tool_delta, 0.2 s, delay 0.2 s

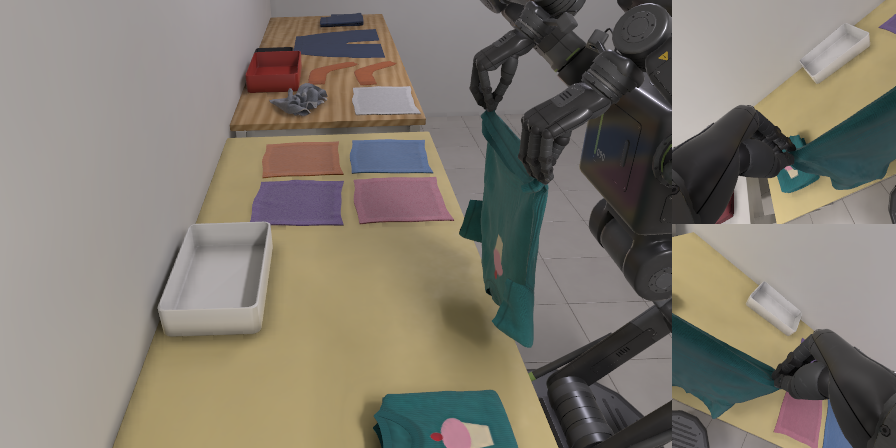R 294 388 1049, 0 100 0, -100 0 -2, 0, tips 14 43 125, 22 49 125, 5 52 126, -13 47 122, -27 48 109. L 301 388 762, 0 100 0, 100 0 2, 0, tips 14 -42 125, 23 -54 127, 3 -48 125, -13 -47 122, -27 -49 109. Base. Camera 823, -1 53 85, 100 3 0

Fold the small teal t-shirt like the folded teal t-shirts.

R504522536500500500500t506538478i497479489m500488494r500500500l500501500 L496477535500500500500t506462479i495526488m502509495r500500500l500499500 B500500500
